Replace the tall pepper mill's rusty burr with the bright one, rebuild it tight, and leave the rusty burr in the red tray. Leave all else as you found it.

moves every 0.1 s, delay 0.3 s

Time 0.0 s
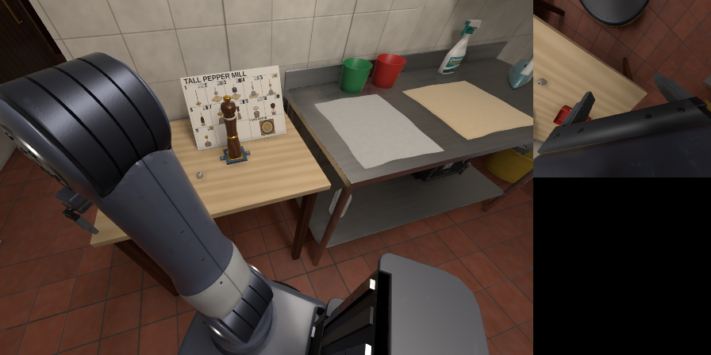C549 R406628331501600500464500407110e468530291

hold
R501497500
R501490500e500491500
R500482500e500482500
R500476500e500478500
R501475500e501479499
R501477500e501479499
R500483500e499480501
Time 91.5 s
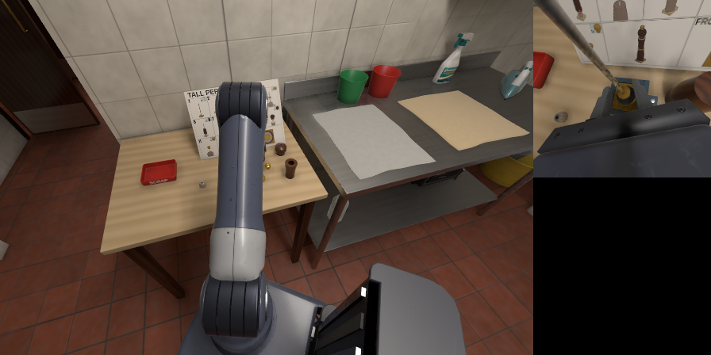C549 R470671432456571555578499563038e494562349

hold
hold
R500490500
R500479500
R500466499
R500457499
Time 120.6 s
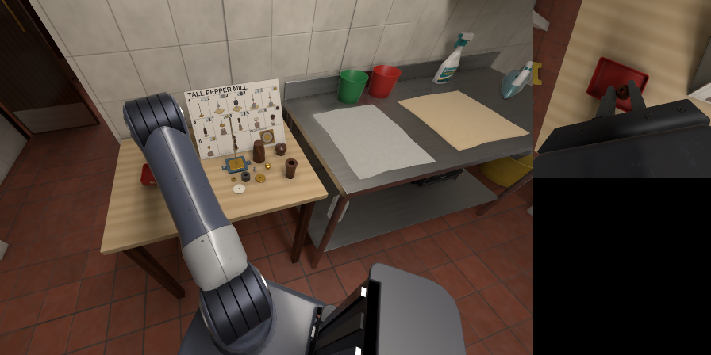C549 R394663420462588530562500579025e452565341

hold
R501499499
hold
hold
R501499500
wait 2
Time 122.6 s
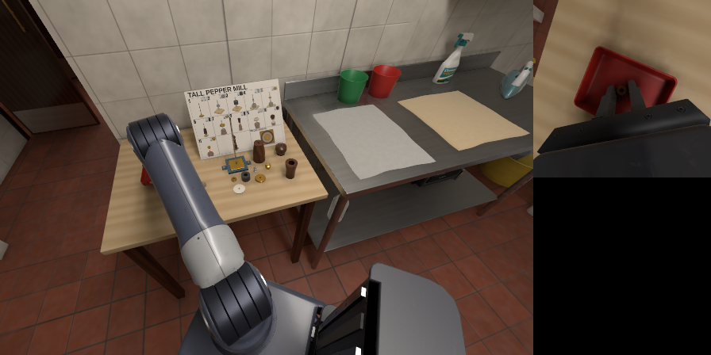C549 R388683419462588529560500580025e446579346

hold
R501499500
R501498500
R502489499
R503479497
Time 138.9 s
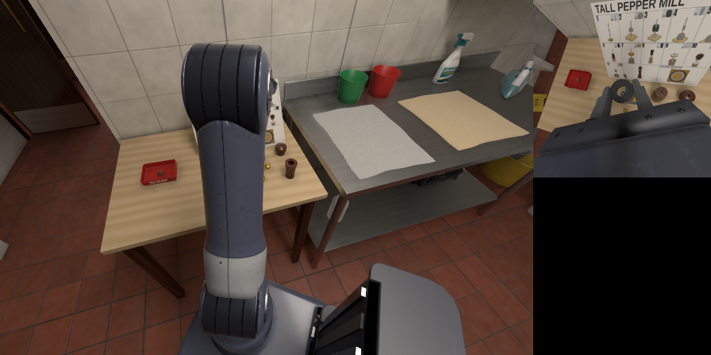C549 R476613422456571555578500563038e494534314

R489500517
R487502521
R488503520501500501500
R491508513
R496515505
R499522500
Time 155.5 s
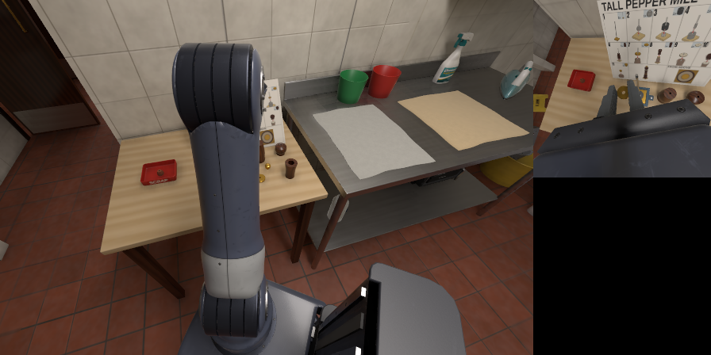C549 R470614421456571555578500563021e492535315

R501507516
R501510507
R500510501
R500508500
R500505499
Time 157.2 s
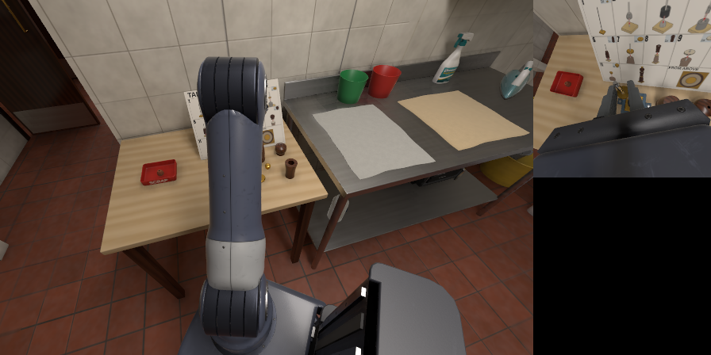C549 R470636432455570555578501563021e493545332

R500544499
R500533499
R500520499
R500511499
R500504499
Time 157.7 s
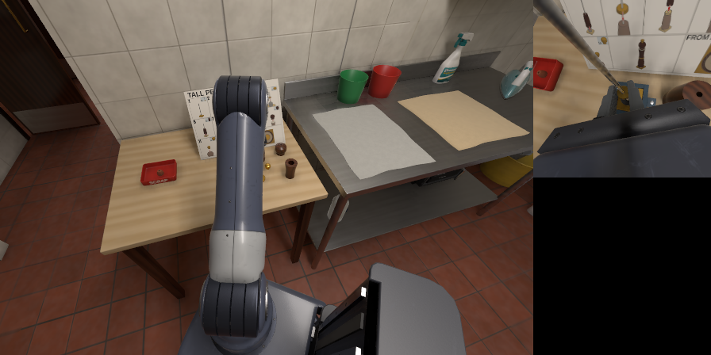C549 R470665432455570555578501563021e494558346

hold
hold
R499500499500500500517
hold
R500500500
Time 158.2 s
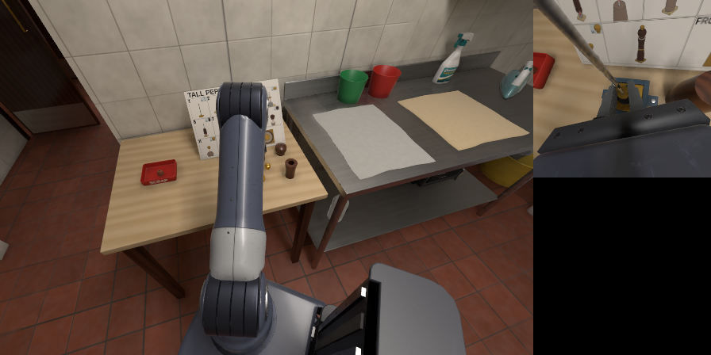C549 R470671432455570555578500563021e494562349

hold
R503496495
R509490488
R518486481
R526486475
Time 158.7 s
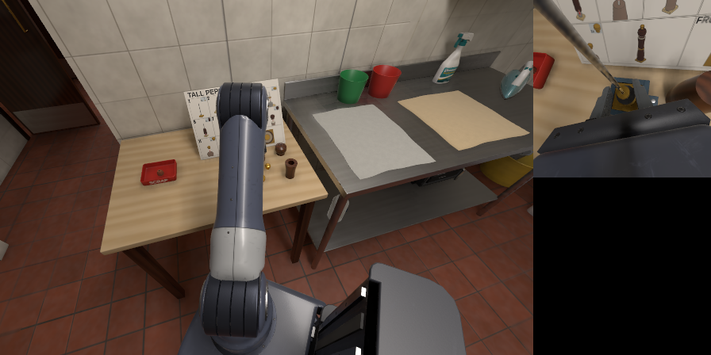C549 R470671432455570555578500563038e494562349

R535489478500500499536
R543495486
R547499500
R544500516
R537500524
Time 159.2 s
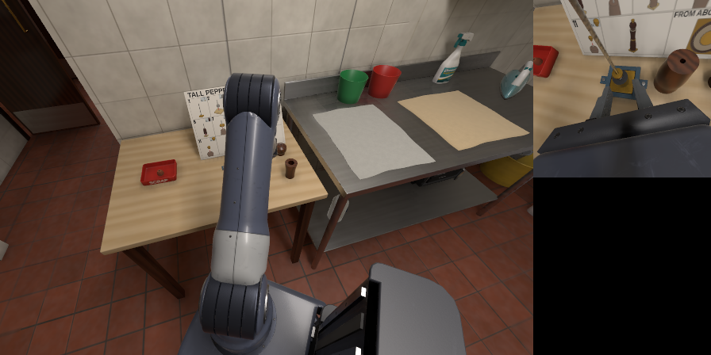C549 R482665422456570556578500562041e500555342

R527500522
R516499514500500500500
R506499506
hold
hold
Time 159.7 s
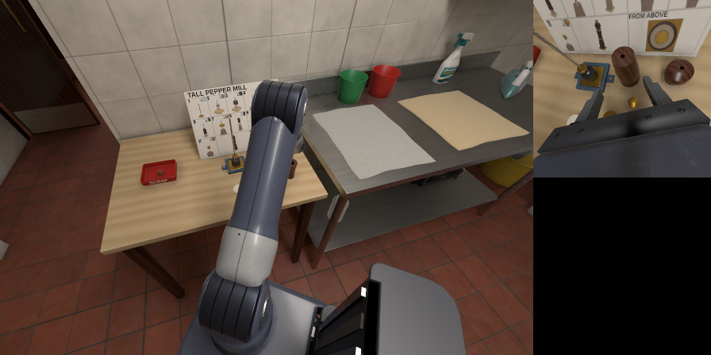C549 R503665429456571555578500563074e512560344

hold
hold
hold
R499498499
hold
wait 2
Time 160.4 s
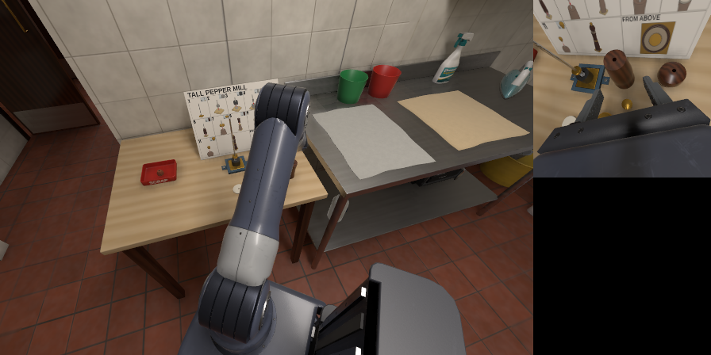C549 R505665431455570555578500563074e513561345

R495507505
R490515511
R486519515
R485521515
R486522515
R487520515
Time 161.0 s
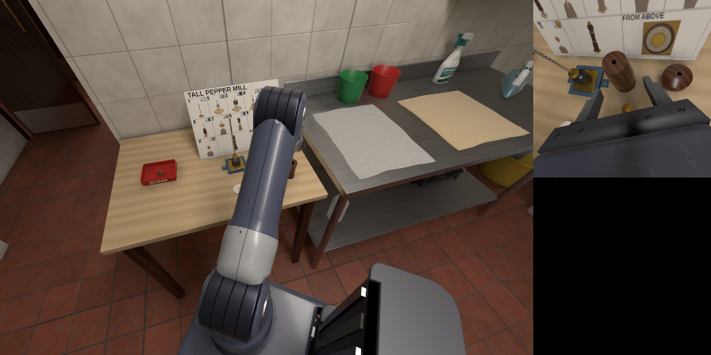C549 R502669434455571555578500563074e512564347

R490514511
R494507506
R498502502
hold
hold
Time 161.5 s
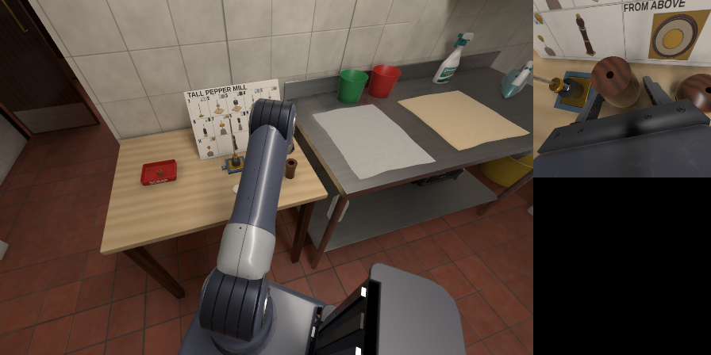C549 R496680442455571555578500563074e509575355

R500499499500500500460
R500499499500500500460
R500499499500500500460
R500499499500500500460
R500499499500500500460
R500499499500500500490
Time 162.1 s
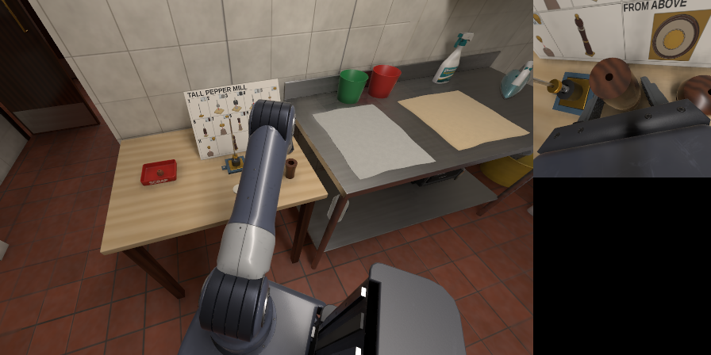C549 R496680442455571555578500563063e509576355

R499499499500500500490
R499499499500500500490
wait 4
R500489499
R500477499
R498464498
R495455497
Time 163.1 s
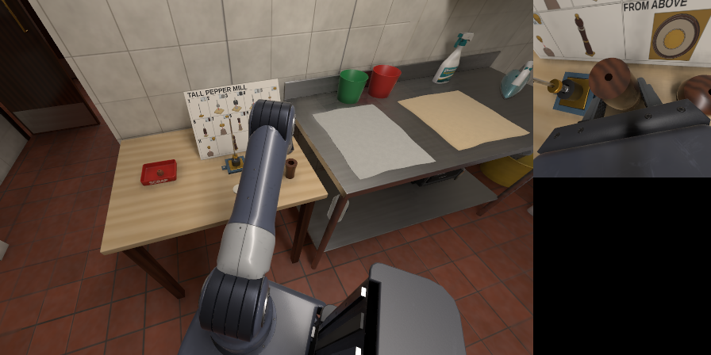C549 R495680442455571555578501563056e509576355

R492450497
R490450496
R489449495
R490450495
R490450496
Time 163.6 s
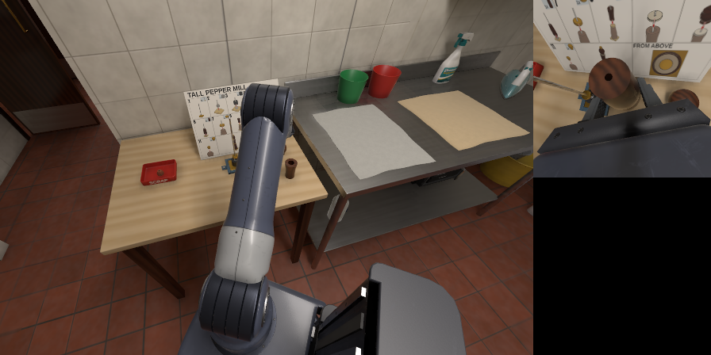C549 R493658441456571555578500563056e506563348

R489450495
R487451494
R484452493
R479456491
R475461489
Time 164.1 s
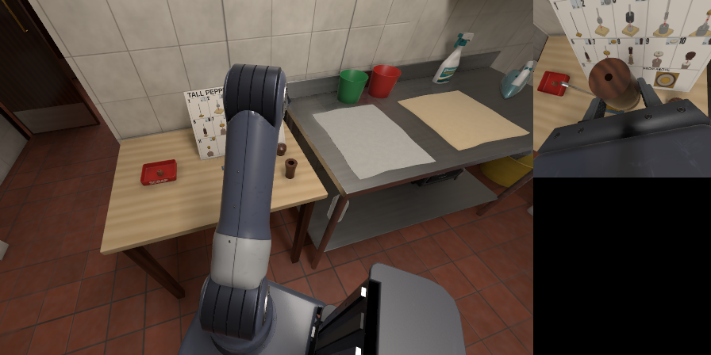C549 R487630439456571555578500563056e501549335

R476471490
R482482492
R490491495
hold
hold
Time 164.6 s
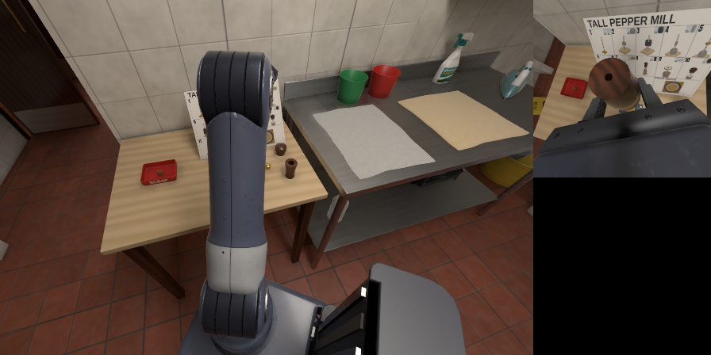C549 R476610435456571555578500563056e495540324

hold
hold
hold
R501500500
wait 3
R492500496
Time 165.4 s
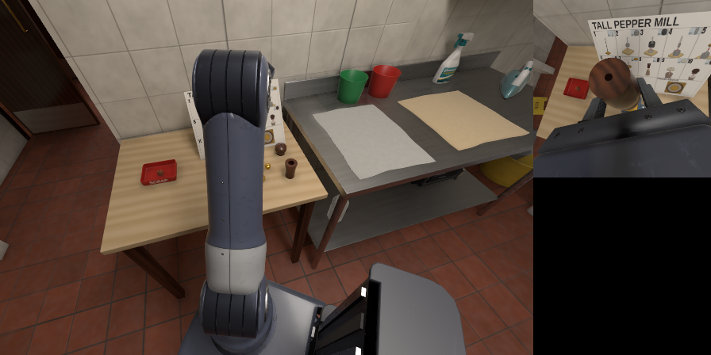C549 R475609434456571555578500563056e494539323

R486503493
R488512494
R494522497
R498530499
R500533499
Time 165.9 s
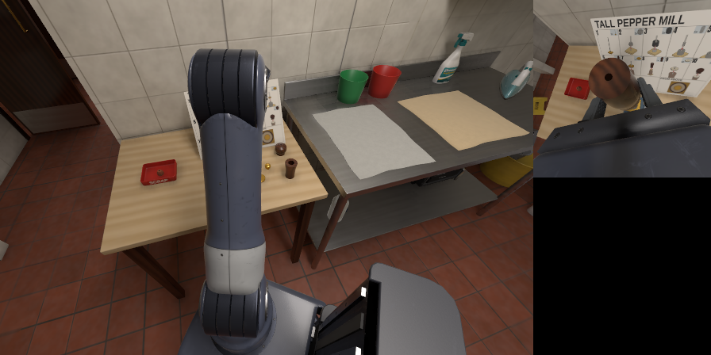C549 R471611433456571555578500563056e493538322

R500526499
R500517499
R500512498
R500509499
R500504500
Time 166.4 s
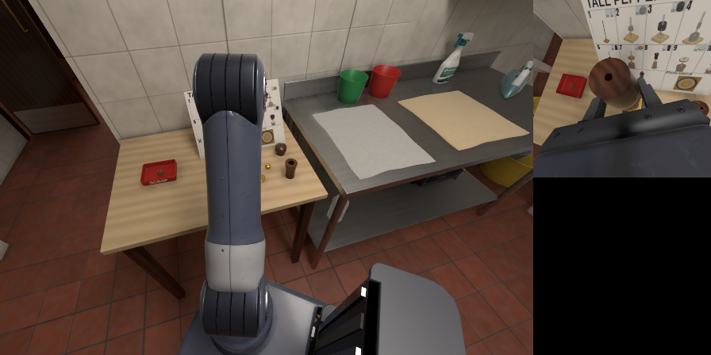C549 R470626432455571555578500563056e493542327

hold
R500499499
hold
R500501499
R500510499
R500522499
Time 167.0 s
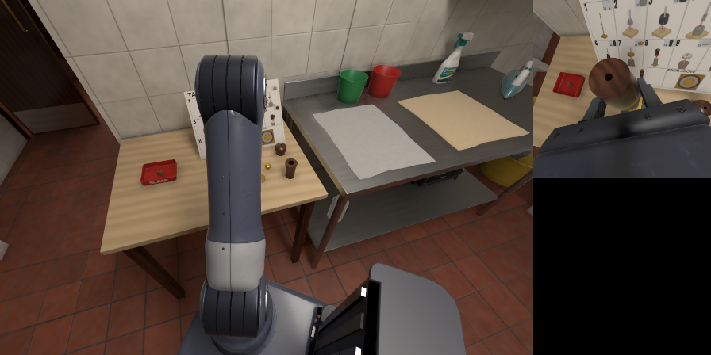C549 R470629432455571555578500563056e493543329

R500536499
R500546499
R500551499
R500552499
R500551499
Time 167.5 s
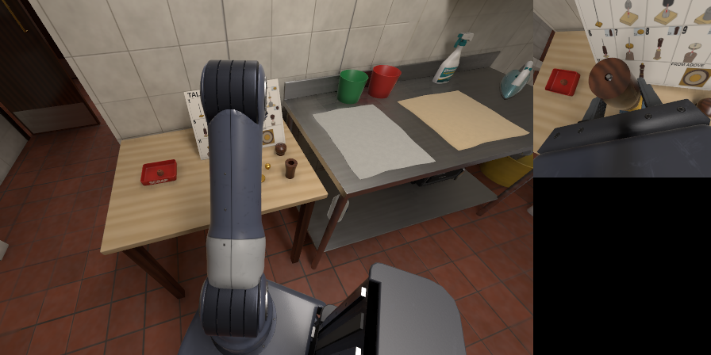C549 R470642432455571555578500563056e493546333

R500547499
R500540499
R500531499
R500519499
R500510499
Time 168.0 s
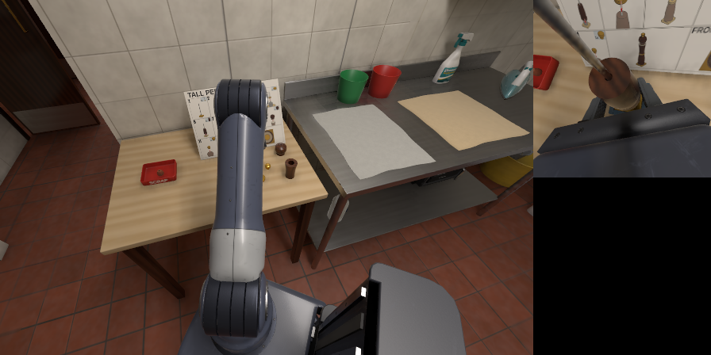C549 R470669432455571555578501563056e494560347

R500503499
hold
hold
R500500499500500500518
hold
hold
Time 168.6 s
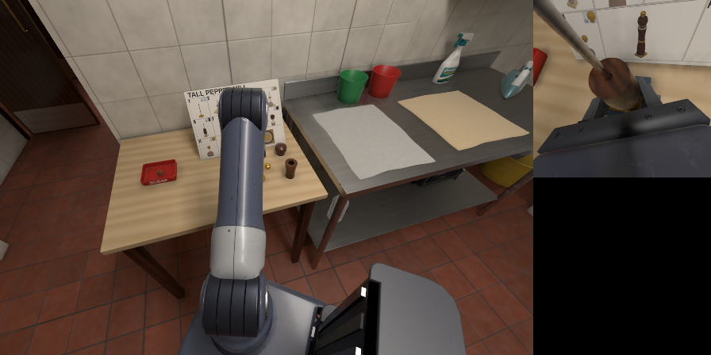C549 R470677432455571555578500563056e494566352

R500499499
hold
hold
R503496496
R508491489
R514486482
